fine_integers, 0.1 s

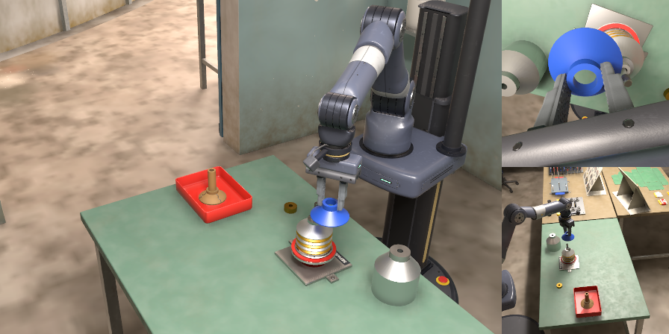R 594 208 219, 0 1 -100, 36 -93 -1, 35. Camera 1508 890 990, -60 -61 -52, -72 70 0
59383,20780,21907,-30799,-5687,-77,3509

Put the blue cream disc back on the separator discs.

57899,16947,23431,-30945,-4880,-66,3121
